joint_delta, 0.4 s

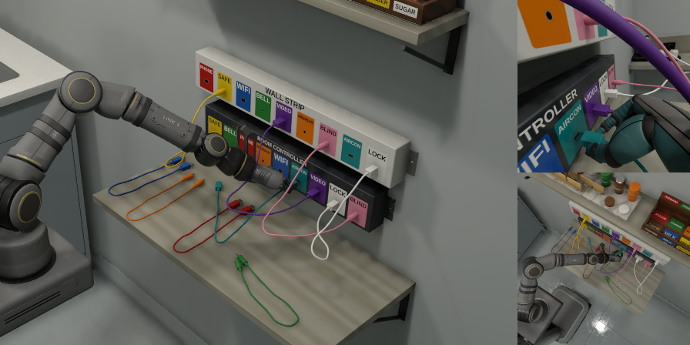R joints -20 51 -51 92 -16 0 125, 637 -240 141, 77 -1 -64, -2 -100 -1, 5, tips 13 25 104, 14 50 106, 5 37 54. Torso joints 574. Base. Camera -462 -1205 1139, 60 58 -55, 71 -70 3

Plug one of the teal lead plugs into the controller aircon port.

R529492537466502537496495t502507498i501493497m500500500 B500500500
